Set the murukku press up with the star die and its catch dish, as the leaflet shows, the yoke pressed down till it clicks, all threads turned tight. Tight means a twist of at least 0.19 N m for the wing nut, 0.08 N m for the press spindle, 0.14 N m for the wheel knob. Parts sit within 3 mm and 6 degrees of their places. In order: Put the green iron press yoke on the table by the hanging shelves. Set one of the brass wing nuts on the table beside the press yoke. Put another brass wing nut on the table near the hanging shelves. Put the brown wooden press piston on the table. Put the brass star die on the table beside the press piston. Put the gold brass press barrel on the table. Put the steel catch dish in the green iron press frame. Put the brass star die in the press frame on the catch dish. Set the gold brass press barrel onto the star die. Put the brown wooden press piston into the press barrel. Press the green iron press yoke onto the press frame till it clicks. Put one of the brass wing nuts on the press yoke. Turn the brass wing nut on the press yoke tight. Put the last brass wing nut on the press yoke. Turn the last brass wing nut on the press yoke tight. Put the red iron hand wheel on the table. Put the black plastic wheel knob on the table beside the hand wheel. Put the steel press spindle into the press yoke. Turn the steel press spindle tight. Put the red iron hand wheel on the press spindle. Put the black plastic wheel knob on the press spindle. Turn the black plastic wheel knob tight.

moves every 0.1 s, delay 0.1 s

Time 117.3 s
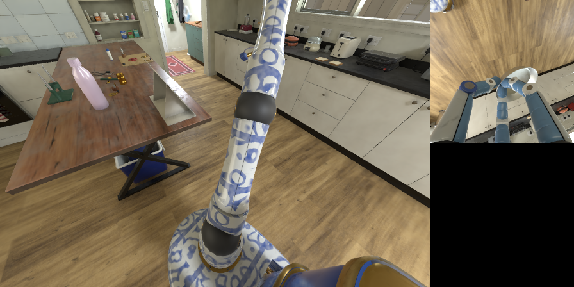C546 R548561409511594532516466593000t500488646i505503645m495503646e522548326 E454546

B501543469
B501540471
B501537473
B501534474
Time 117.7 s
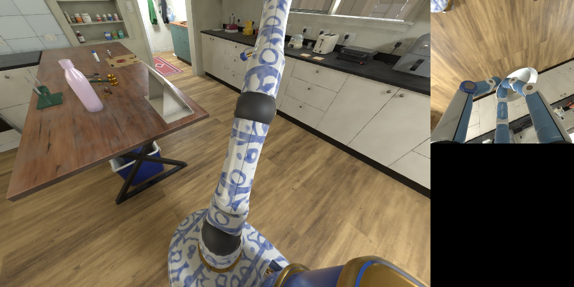C546 R548561409511594532516466593000t500488646i505503645m495503646e522548326 E454546

B501531477
B501529479
B501527481
B500523483
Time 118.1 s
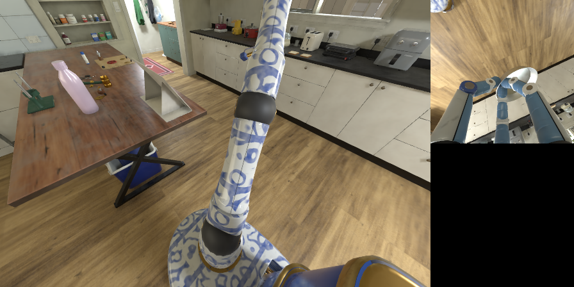C546 R548561409511594532516466593000t500488646i505503645m495503646e522548325 E454546

B500520485
B500517488
B500515489
B500511492
